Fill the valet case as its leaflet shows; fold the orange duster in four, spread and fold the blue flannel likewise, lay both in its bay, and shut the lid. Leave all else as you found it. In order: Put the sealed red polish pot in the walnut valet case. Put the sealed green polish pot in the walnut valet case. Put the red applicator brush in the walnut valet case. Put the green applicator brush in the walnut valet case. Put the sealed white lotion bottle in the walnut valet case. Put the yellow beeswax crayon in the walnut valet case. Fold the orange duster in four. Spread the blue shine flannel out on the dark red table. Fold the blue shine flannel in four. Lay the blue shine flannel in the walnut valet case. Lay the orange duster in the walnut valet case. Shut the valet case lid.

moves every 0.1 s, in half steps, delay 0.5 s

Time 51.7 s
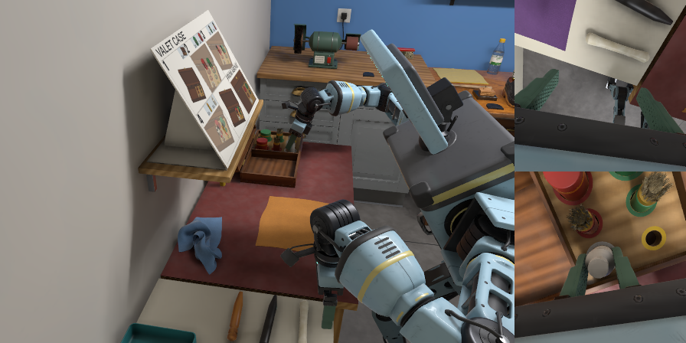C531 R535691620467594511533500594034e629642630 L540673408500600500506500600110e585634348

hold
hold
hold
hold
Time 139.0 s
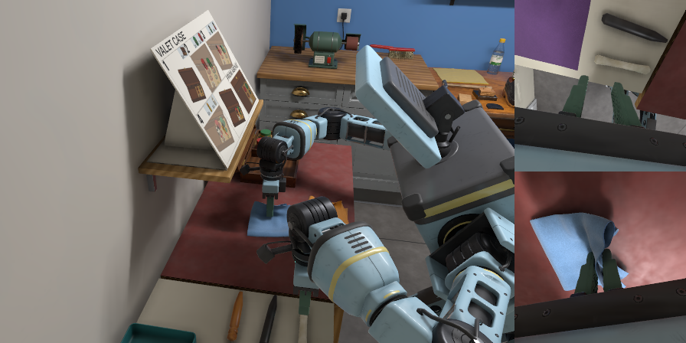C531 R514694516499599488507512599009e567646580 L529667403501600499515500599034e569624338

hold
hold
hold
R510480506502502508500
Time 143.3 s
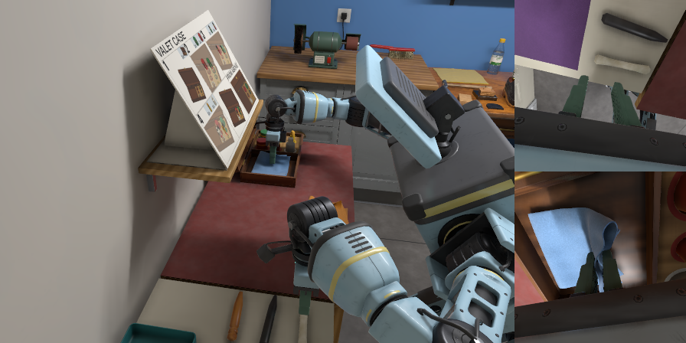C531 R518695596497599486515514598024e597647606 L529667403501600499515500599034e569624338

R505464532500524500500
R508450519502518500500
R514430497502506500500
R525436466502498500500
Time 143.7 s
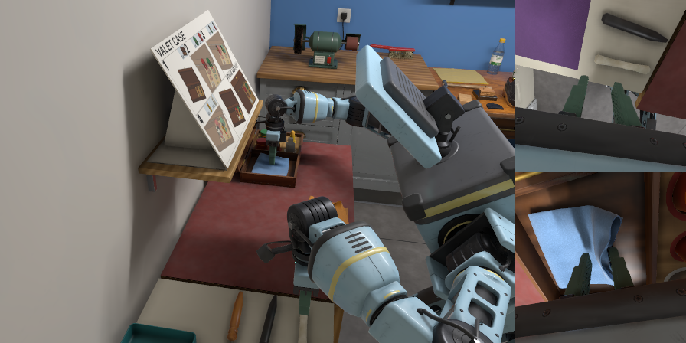C531 R518694597497599486518514597026e597646606 L529667403501600499515500599034e569624338

R541464436502494500500e527486513
R552490419503494497500e534494513
R555498413503494497500e531496512
R552500411502492498500
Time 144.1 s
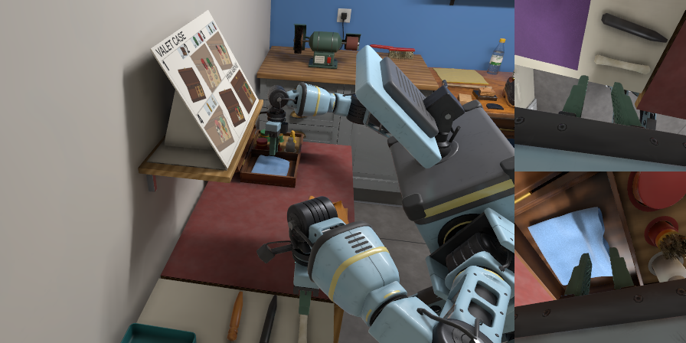C531 R520685601496599487532513594026e599642607 L529667403501600499515500599034e569624338

R554502411502492498500
R554502411502492500500
R554502411502494500500
R553500413502494498500
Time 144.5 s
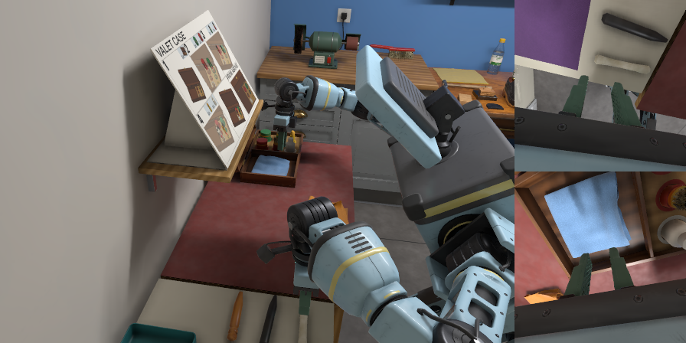C531 R527678590496599489529511595026e604641609 L529667403501600500515500599034e569624338

R553500413502492498500
R553506413502492498500e480496494
R551516415502494498500e473492489
R547530422502494498500e471502490
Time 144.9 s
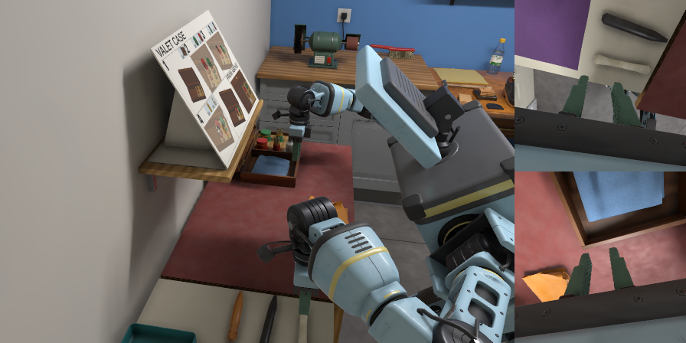C531 R541678569497600492523508597026e608641610 L529667403501600499515500599034e569624338

R541544434
R532552448
R523548462
R514536479
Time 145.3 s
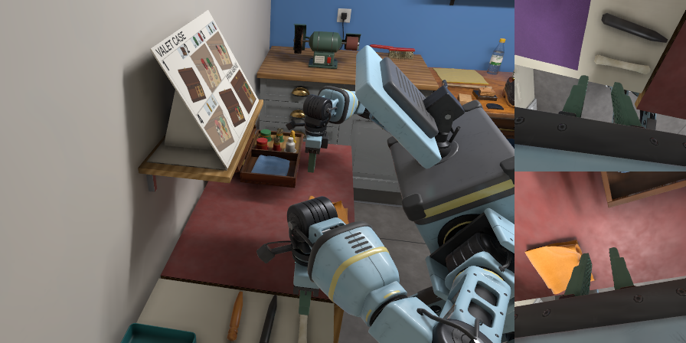C531 R552679550498600495519506598026e604640609 L529667403501600499515500599034e569624338

hold
hold
R500500500
hold
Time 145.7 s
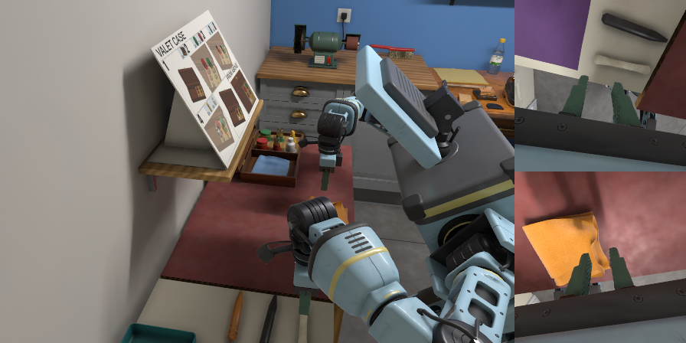C531 R560687538499600496517505598026e599642607 L529667403501600499515500599034e569624338

R500500500500500500524
hold
hold
hold
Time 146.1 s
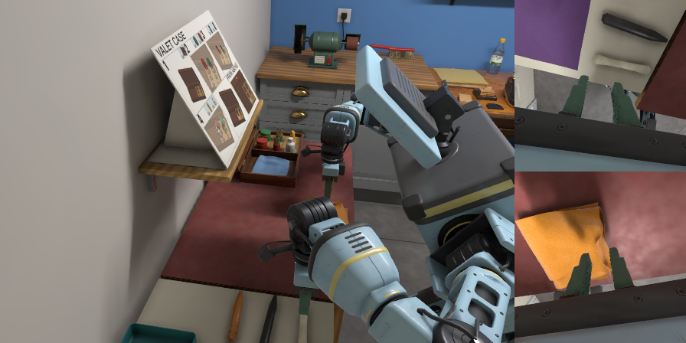C531 R561691535499600495517505598026e598644606 L529667403501600499515500599034e569624338

R499510496500498500500
R500526490
R500536490
R501536494
R500532498
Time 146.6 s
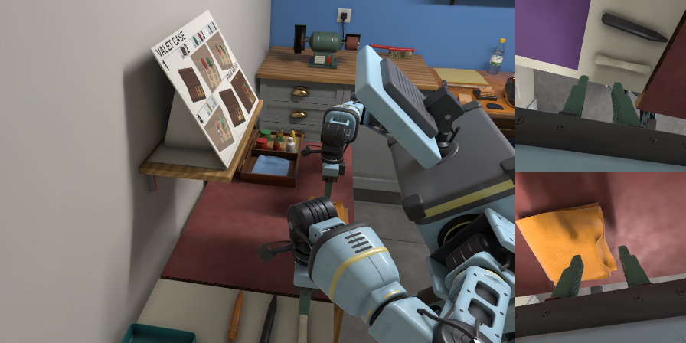C531 R561691535499600495517505598050e598644606 L529667403501600499515500599034e569624338

R500532500
R500524500
hold
hold
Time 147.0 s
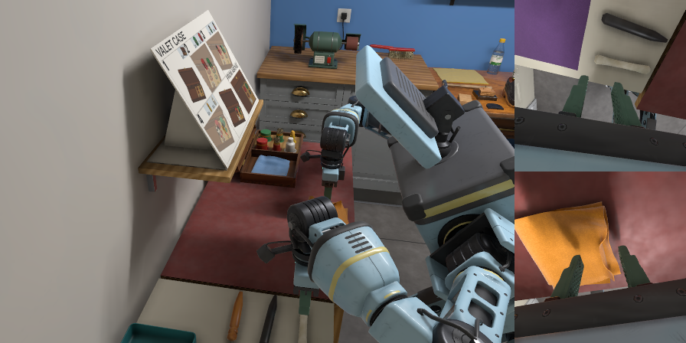C531 R561697534499600495516505599050e597648605 L529667403501600499515500599034e569624338

hold
R499508496500500500494
R498508492498500500500
R498506490
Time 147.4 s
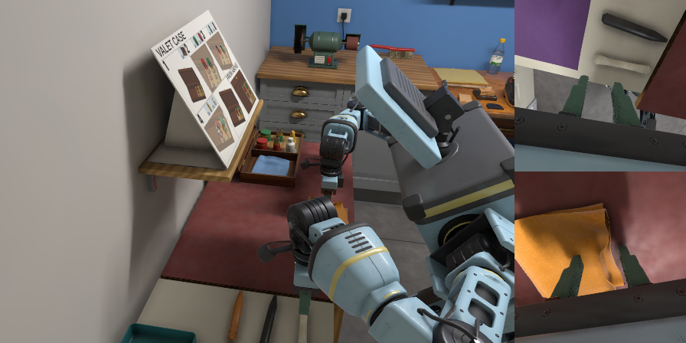C531 R561702534499600495516505599050e597649605 L529667403500600499515500599034e569624338

R498508490
R500508490496500501500
R499508488494500501500
R500508490494500499494
R499508488
R497508488494500499494
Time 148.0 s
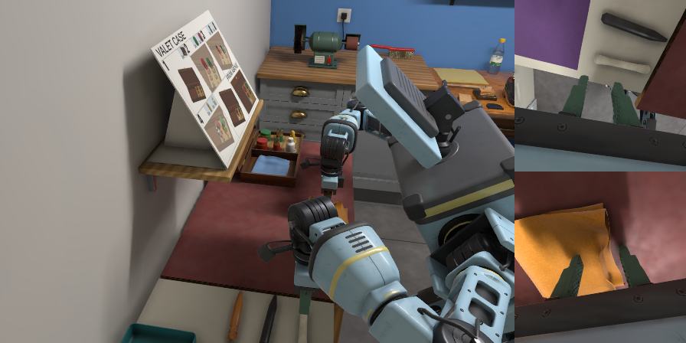C531 R561702533499600495516505599051e596650605 L529667403500600499515500599034e569624338

R499508486492498502500
R499508488492498502494
R499508486492500500500
R499508484494500499494
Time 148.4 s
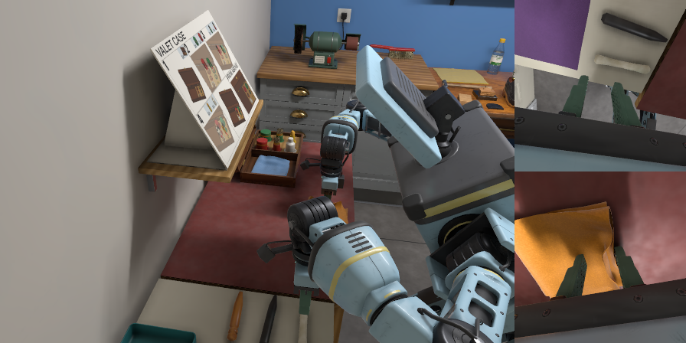C531 R561702532499600493516507598041e596650605 L529667403500600499515500599034e569624338

R499510484
R497508488494500501494
hold
R499508494496500499494
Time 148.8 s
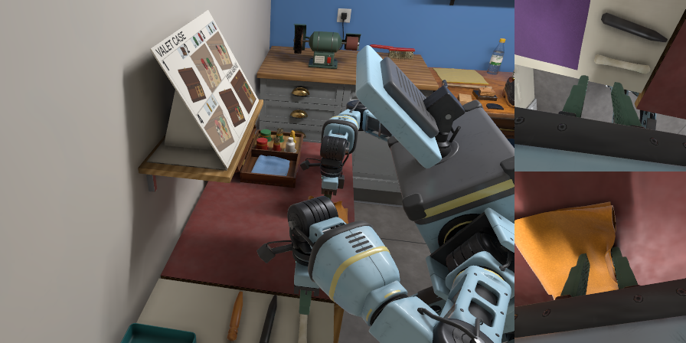C531 R561702531498600491516509598032e596650605 L529667403500600499515501599034e569624338

hold
R500508498498500500494
hold
R502508500500500498495
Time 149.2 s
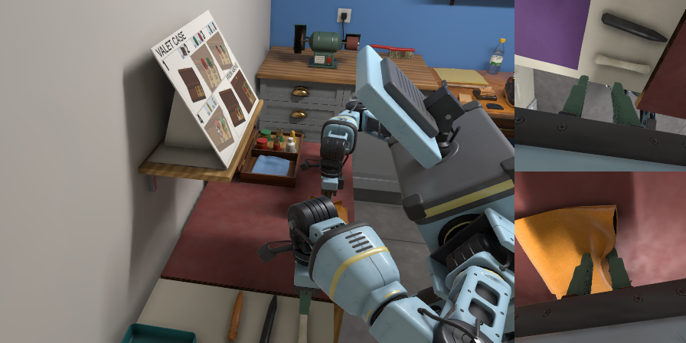C531 R560702529498599489516511598023e596650605 L529667403500600499515500599034e569624338

Re498498498
hold
hold
R500494500500500500494
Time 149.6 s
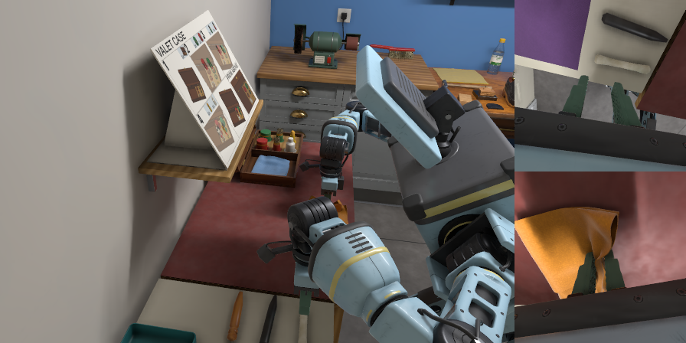C531 R560702529498599488516512598013e596651605 L529667403500600500515500599034e569624338

R499478496
R498458492502500500495
R498446492
R499452494500500500500
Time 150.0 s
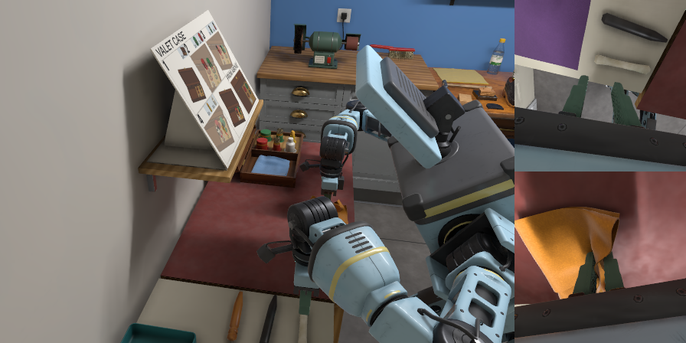C531 R560702529498599488516512598012e596650605 L529667403500600500515500599034e569624338

R499466496
R500482498
hold
hold
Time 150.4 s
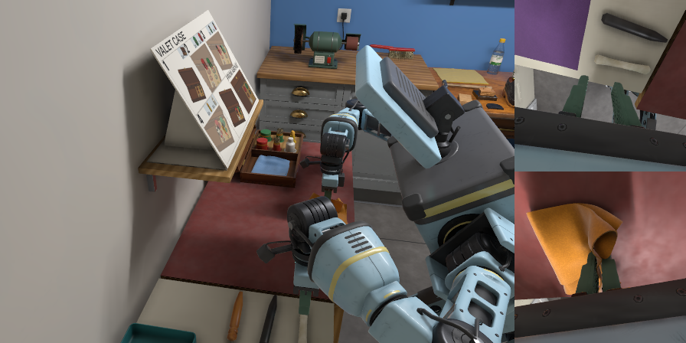C531 R560697528498599488516512598007e594648604 L529667403501600499515500599034e569624338

hold
hold
R498478511e510482506
R495452524498500500500
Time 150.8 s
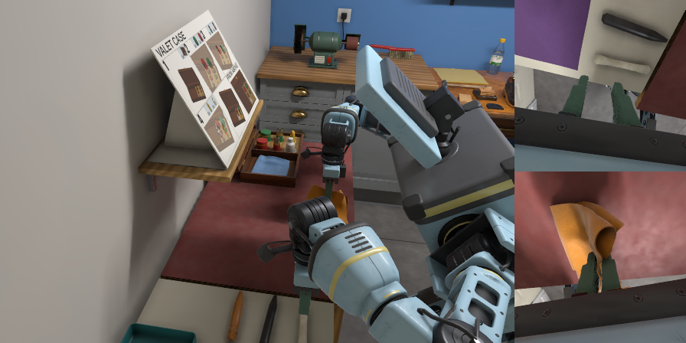C531 R560689527498599488516512598007e593645603 L529667403501600499515500599034e569624338

R488430537
R481420547498500498500
R473420553496498499500
R464428559494498501500
R453444565492500502500
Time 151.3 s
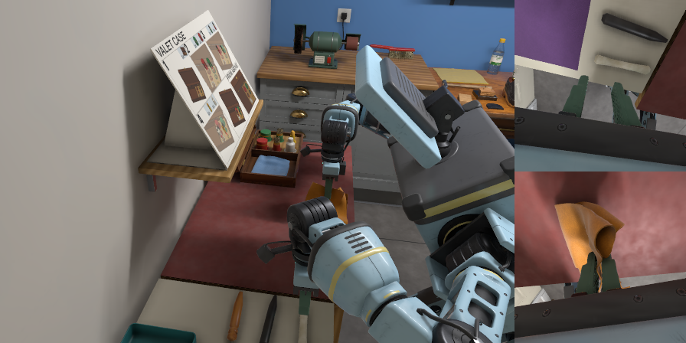C531 R560684529498599488516513598007e595642605 L529667403501600499515500599034e569624338

R441462570490500502500
R431480568488500503500e509496504
R426490563487500507500
R419496560489500517500
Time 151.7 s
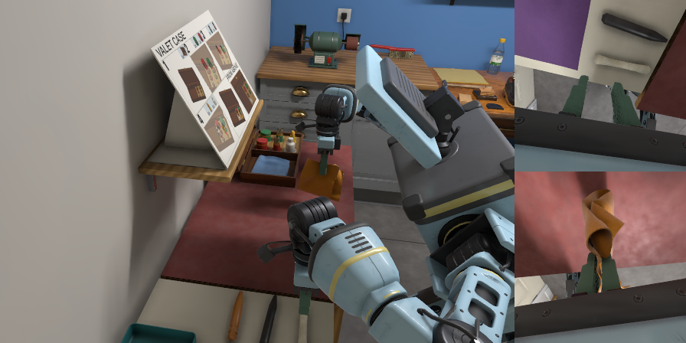C531 R554667541498599484515516598007e601637607 L529667403500600500515500599034e569624338

R416502555495500524500
R422508547500500531500
R430514537506500536500
R437524538506502538500
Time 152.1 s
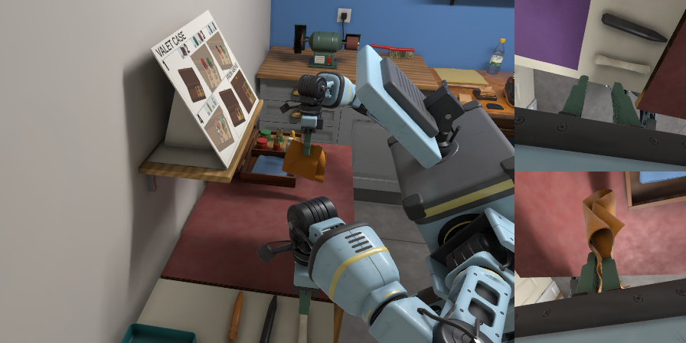C531 R542661553496597477514524596007e602637608 L529667403500600499515500599034e569624338

R443532539504502530500
R464540541504500507500
R486544538503500483500
R499542535500502469500
